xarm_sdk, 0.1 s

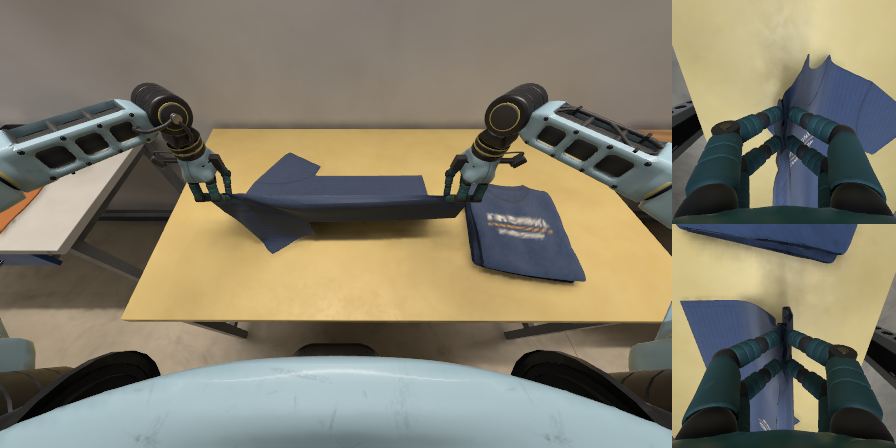R 486 -301 197, 0 0 -100, -100 0 0, 2, tips 18 -9 129, 19 9 129, -19 8 129, -19 -10 129. L 488 290 197, -1 0 -100, 100 0 -1, 2, tips 18 10 129, 19 -8 129, -19 -8 129, -19 8 129. Base. Head 0 57. Camera 124 0 632, 54 0 -84, 0 -100 0
right.set_servo_cartesian([486.1, -301.4, 197.3, 179.9, -0.1, -89.9])
right.set_gripper_position(18)
right.move_thumb(18.4, -9.5, 128.7)
right.move_index(18.6, 9.0, 128.9)
right.move_middle(-18.6, 8.2, 128.8)
right.move_ring(-18.6, -9.5, 129.5)
left.set_servo_cartesian([488.3, 290.5, 196.8, -179.6, 0.1, 89.9])
left.set_gripper_position(16)
left.move_thumb(18.2, 10.1, 129.0)
left.move_index(18.6, -8.2, 128.5)
left.move_middle(-18.6, -8.1, 128.5)
left.move_ring(-18.6, 8.2, 128.6)
base.move(0.0, 0.0, 0.0)
head.move(-0.1, 57.3)

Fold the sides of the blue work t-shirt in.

right.set_servo_cartesian([486.4, -301.5, 222.7, 179.9, -0.1, -89.9])
right.set_gripper_position(0)
right.move_thumb(18.5, 15.7, 113.2)
right.move_index(18.6, -26.3, 101.6)
right.move_middle(-18.6, -27.6, 101.1)
right.move_ring(-18.6, 27.5, 101.3)
left.set_servo_cartesian([487.5, 290.4, 222.2, -179.6, 0.1, 89.9])
left.set_gripper_position(0)
left.move_thumb(19.0, -14.9, 113.0)
left.move_index(18.6, 27.4, 101.6)
left.move_middle(-18.6, 26.9, 101.5)
left.move_ring(-18.6, -26.8, 101.6)
base.move(0.0, 0.1, 0.0)
head.move(-0.2, 57.3)
